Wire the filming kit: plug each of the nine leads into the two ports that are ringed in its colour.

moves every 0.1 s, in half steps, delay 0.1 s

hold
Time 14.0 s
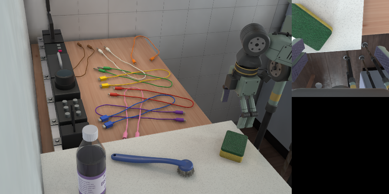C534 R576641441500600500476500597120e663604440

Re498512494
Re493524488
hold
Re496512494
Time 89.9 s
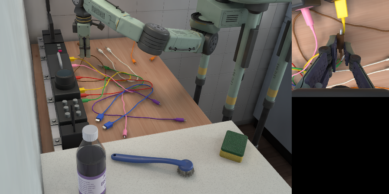C534 R443659561500600501483499599012e515613508

R494518415498480499500
R493522442
R492522470
R493516489
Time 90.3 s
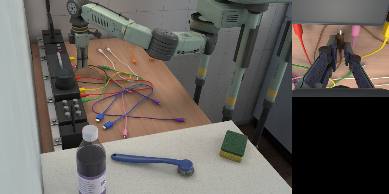C534 R443662544500600500465500594012e522616502

hold
R500500500
hold
hold
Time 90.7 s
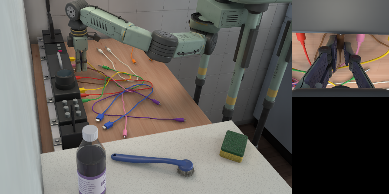C534 R442664542500600500466500594012e521617502

hold
R498500499
R494498500
R490500499502500501500
R490500499
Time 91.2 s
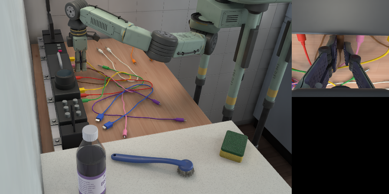C534 R441664542500600500466500594012e521617502

R491500497
R489498496
R489500496
R487500495
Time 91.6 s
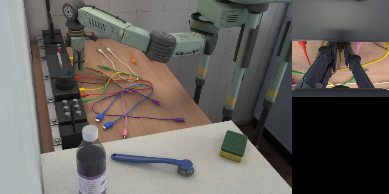C534 R439664542501600501466499594012e520617503

R485500495499500504500
R484500492498500506500
R480500491497500508500e502494501
R480500491497498508500e502494501
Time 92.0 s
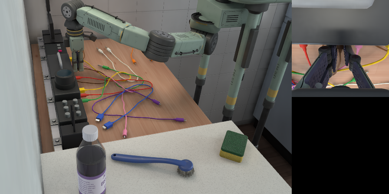C534 R438664541501600501466500594012e519618504

R480500491497498508500e499494502
R475500487497500509500
R471500486
R469500485
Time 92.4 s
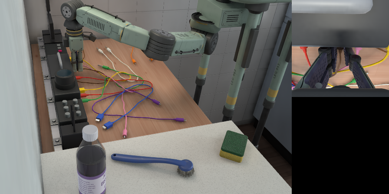C534 R437664541500600500466500594013e519617504

R498504499500500500500
hold
hold
hold
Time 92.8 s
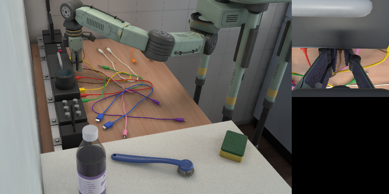C534 R437664541500600500466500594012e519617504

hold
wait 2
R500504500
hold
hold
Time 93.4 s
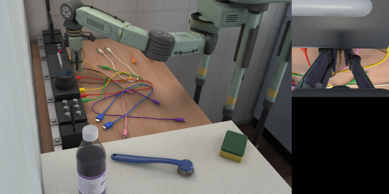C534 R437664541500600500466500594012e519617504

R500500500
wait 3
R500502500500500500510
R503500499500500500535
R510488495
R524474487
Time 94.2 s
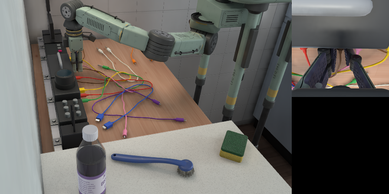C534 R437664541500600500466500594015e519617504

R542470464500498500500
R560478438500494500500e564492461
R564490421500480500500e578492458
R563498410501466498500e582494461
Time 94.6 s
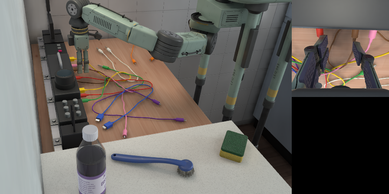C534 R446659533500600500464500593048e527615499

R555502405501458498500e573500468
R548504398500454500500e569502473
R540504398500452500500e562500479
R536504396501452498500e552500484
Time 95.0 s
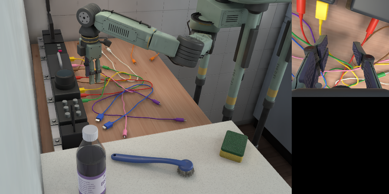C534 R457659516500600500443500582048e544615491

R535504396499452497500e544502488
R534506391498452499500e539502490
R531506399500458500500e534502493
R531504405500464500500e527500495
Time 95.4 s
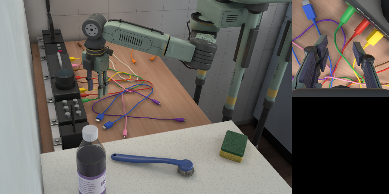C534 R465660494500600500418500557048e554615488

R525504428498478499500
R517504453498488499500
R506502477
hold
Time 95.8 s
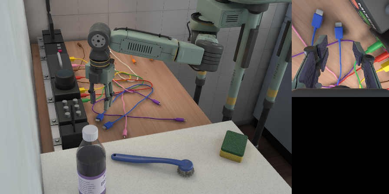C534 R471661475500600501407500537048e559616487

hold
hold
hold
R498514499500498500484
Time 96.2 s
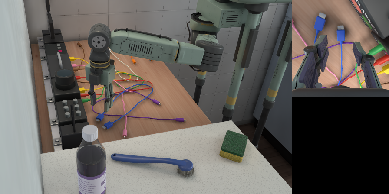C534 R471661474500600500407500536048e559616487

R497530497499496502500
R498546495500494500500
R499552496500494500500
R498542499e501514496
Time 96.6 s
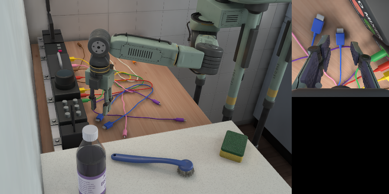C534 R470666474500600500406500534035e559619487

R499528502
R504512508
R507504515
R504500512
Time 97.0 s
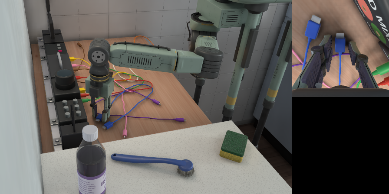C534 R470673474500600500406500533032e560622486

hold
hold
hold
R500500500500500500469
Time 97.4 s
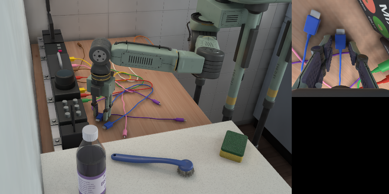C534 R471673476500600500406500533032e560622486

hold
hold
hold
hold
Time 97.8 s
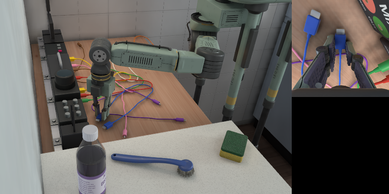C534 R471673476500600500406500533019e560622486

hold
hold
R499482502498498499500
R497464508
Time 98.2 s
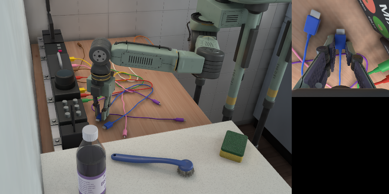C534 R471673476500600500405500533018e560622486

R493444521500502500500
R487436538501506498500
R476448562501512498500e475468512
R467468582500520500500e468474512
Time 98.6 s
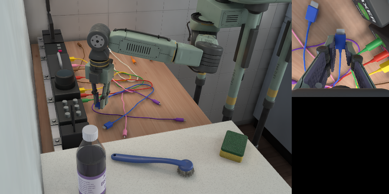C534 R469661482500600500406501535018e558617487

R464488591500524500500e464488511
R462496597502526501500e458496511
R462500597502528501500e456500512
R461500599502528501500e450502514
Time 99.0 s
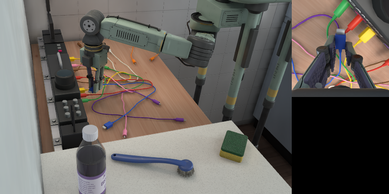C534 R461659501500600500414500551018e551613490

R464500596500526500500e447498518
R464500596500528500500e446496521
R464500597500528500500e440498526
R462502597500528500500e439502528
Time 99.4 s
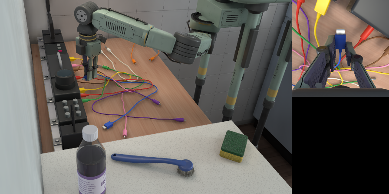C534 R454659519500600499424501565018e539613494

R462500597502528501500e438500531
R461500599502528501500e436498537
R464500596500526500500e437500540
R464500597500528500500e435500545
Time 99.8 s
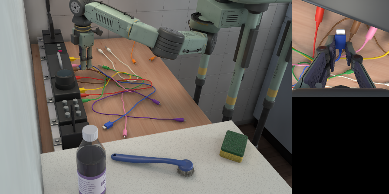C534 R445659542500600500441501581018e526613500

R462500597502528501500e436500550
R461500599502526501500e437502554
R462502595500522500500e440504557
R462504595500520500500e442502562
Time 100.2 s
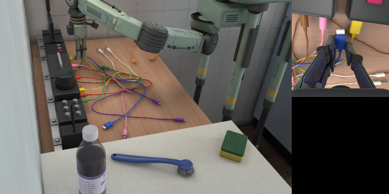C534 R437659563501600500458501591018e512613511

R461510586501514503500e447504560
R463516576e456508554
R471522547
R481524523500500500500
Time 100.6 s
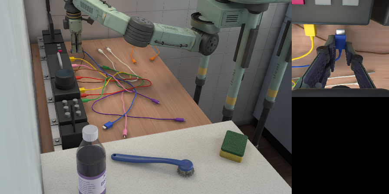C534 R430661578501600500466501594018e501614524

R490514505
hold
hold
hold
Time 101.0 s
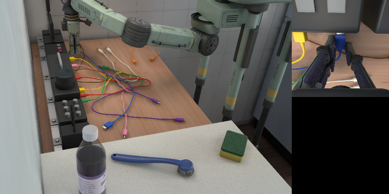C534 R428664581501600500466501594018e498616527

R500500500
R498498499
R496498499501500503500
R492498499
R491500497500500500500
R491500497
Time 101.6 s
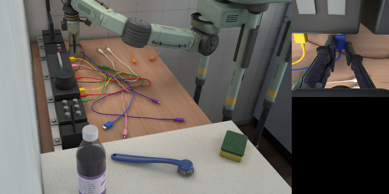C534 R427664581499600500466500594018e498616527

R491500497
R489500496499500502500
R486500493
R484500492498500506500
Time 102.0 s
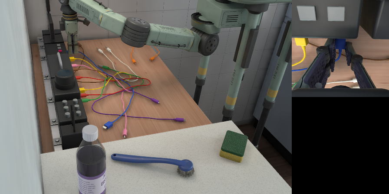C534 R426664581501600500466500594018e497616528

R482500491
R481500489
R479500488499498508500
R477500488
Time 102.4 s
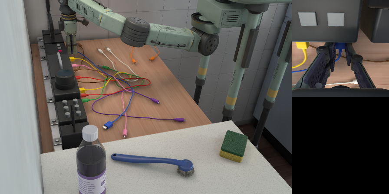C534 R424664580501600500467501594018e497616529

R474500484
R470500483497500509500
R466500482
R498504499500500500500
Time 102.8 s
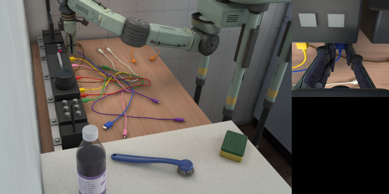C534 R424664580501600500467500594018e497617529

hold
hold
hold
hold
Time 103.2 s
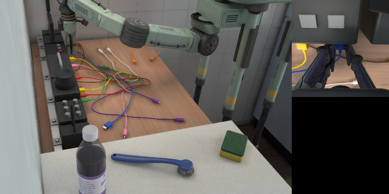C534 R424664580501600500467500594018e496617529

hold
R501504498
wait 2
R502504501501500498510
R502502501501500498508
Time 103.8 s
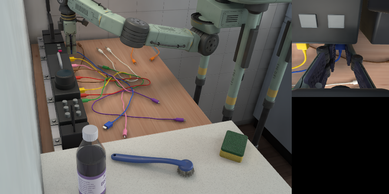C534 R424664580500600500467500594018e497617529

R506488508
R509474522500500500522
R510474550500504500500e491482526
R509482577502514501500e484484539
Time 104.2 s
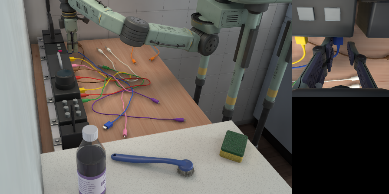C534 R425661582501600500466501594030e496616529

R508490581502540501500
R505500565500564500500
R502504556500574500500
R501502558502578501500e484506535
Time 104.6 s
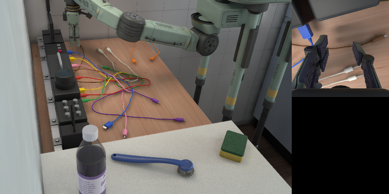C534 R427659597501600500492500600047e492615538

R502502556502576501500e486504533
R504504556502578501500e485506537
R504506554500576500500e485510537
R502504554499574502500e487508538
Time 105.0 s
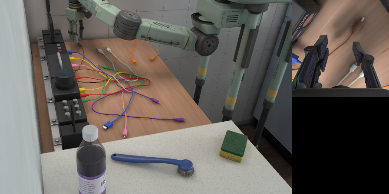C534 R427660609501600501547499588047e489617545

R502502549499556502500
R501502539500534500500
R501500522502516501500
R499500508502504501500
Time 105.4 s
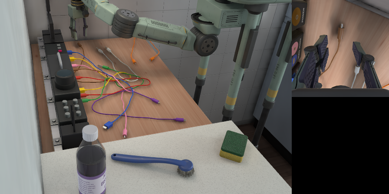C534 R428661619501600500579499561047e486618553

hold
R500500500
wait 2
R499514496500506500484
R500530494500510500500
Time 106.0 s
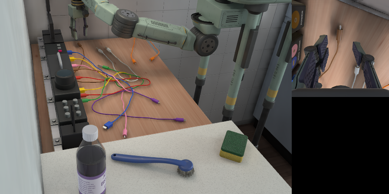C534 R428661620501600500579499561047e486618554

R500548494500514500500
R502552494500514500500e499522485
R501544496500510500500
R501530498
